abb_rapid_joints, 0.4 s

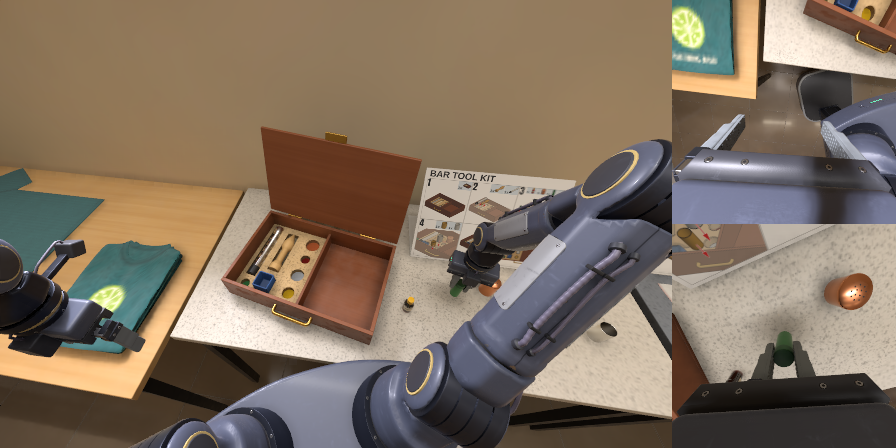R joints 40 22 -5 117 -26 29 15, 299 -445 77, 0 0 -100, -61 -80 0, 25. L joints 7 -15 -4 119 -22 73 -25, 271 329 302, 0 0 -100, -34 -94 0, 110. Torso joints 576. Base. Head -14 50. Camera 46 -20 766, 62 -15 -77, -24 -97 0
T_ROB_R: MoveAbsJ [39.5,22.1,-5.2,117.1,-26.3,29.0,15.0], vmax, fine, tool0;
T_ROB_R: g_MoveTo 25.4;
T_ROB_L: MoveAbsJ [6.5,-14.9,-4.5,119.4,-22.0,72.7,-24.9], vmax, fine, tool0;
T_ROB_L: g_MoveTo 110.0;
Set_torso [576.3];
Set_base [0.0,0.0,0.0];
Set_head [-13.9,50.0];

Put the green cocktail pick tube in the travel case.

T_ROB_R: MoveAbsJ [22.7,13.4,-3.7,123.6,-28.3,37.4,32.3], vmax, fine, tool0;
T_ROB_R: g_MoveTo 17.5;
T_ROB_L: MoveAbsJ [6.5,-15.0,-4.5,119.4,-22.0,72.8,-24.9], vmax, fine, tool0;
Set_base [0.3,0.1,0.0];
